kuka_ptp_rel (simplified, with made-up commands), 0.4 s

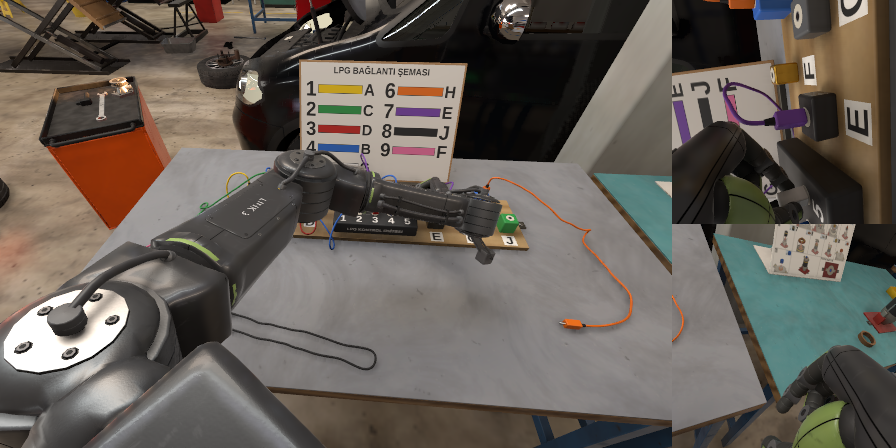R joints 103 80 -93 106 79 -64 41, 493 -396 1037, 4 17 -98, 98 -17 1, 12, tips 15 28 124, 15 66 125, 6 44 74, -10 40 66, -21 39 60. L joints 77 22 -95 73 24 -95 43, 610 248 885, -8 78 -62, -100 -7 3, 0, tips 15 -37 124, 16 -59 126, 7 -45 62, -10 -43 56, -22 -42 51. Torso joints 405. Base. Head 39 45. Camera 84 47 1376, 55 44 -71, 63 -78 0

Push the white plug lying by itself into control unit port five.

R: PTP_REL {A1 0.02, A2 0.27, A3 0.03, A4 0.15, A5 0.07, A6 0.05, A7 -0.12}
R: GRIP(11.5)
L: PTP_REL {A1 0.80, A2 -0.04, A3 0.52, A4 0.35, A5 0.34, A6 -0.73, A7 -0.76}
L: GRIP(0.0)
